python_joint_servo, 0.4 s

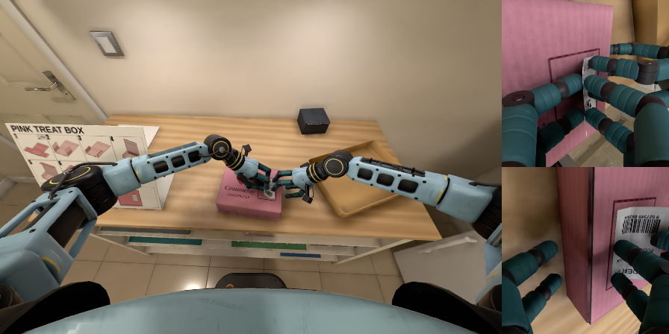R joints 60 58 -89 106 92 -42 -44, 436 -115 47, 9 58 -81, 12 80 59, 50, tips 19 -33 131, 19 34 131, -19 34 131, -19 -32 131. L joints 60 29 -81 91 -85 53 -51, 437 -51 80, -11 -66 -74, -12 -73 67, 0, tips 19 7 127, 19 -9 129, -19 -8 128, -19 7 128. Torso joints 786. Base. Head 0 54. Camera 125 -1 616, 58 0 -81, 0 -100 0
right.servo_j([1.055, 1.005, -1.552, 1.855, 1.611, -0.738, -0.762])
right.gripper.move(0.050)
right.move_thumb(0.019, -0.033, 0.131)
right.move_index(0.019, 0.034, 0.131)
right.move_middle(-0.019, 0.034, 0.131)
right.move_ring(-0.019, -0.032, 0.131)
left.servo_j([1.041, 0.513, -1.421, 1.582, -1.482, 0.920, -0.889])
left.gripper.move(0.000)
left.move_thumb(0.019, 0.007, 0.127)
left.move_index(0.019, -0.009, 0.129)
left.move_middle(-0.019, -0.008, 0.128)
left.move_ring(-0.019, 0.007, 0.128)
torso.move(0.786)
base.move(0.000, 0.000, 0.000)
head.move(0.001, 0.950)

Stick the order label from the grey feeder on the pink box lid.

right.servo_j([1.056, 0.995, -1.560, 1.848, 1.594, -0.744, -0.746])
right.gripper.move(0.036)
right.move_index(0.019, 0.026, 0.131)
right.move_middle(-0.019, 0.024, 0.130)
right.move_ring(-0.019, -0.033, 0.131)
left.servo_j([1.069, 0.510, -1.435, 1.591, -1.506, 0.944, -0.847])
left.move_index(0.019, -0.003, 0.126)
left.move_middle(-0.019, -0.005, 0.127)
left.move_ring(-0.019, 0.005, 0.127)
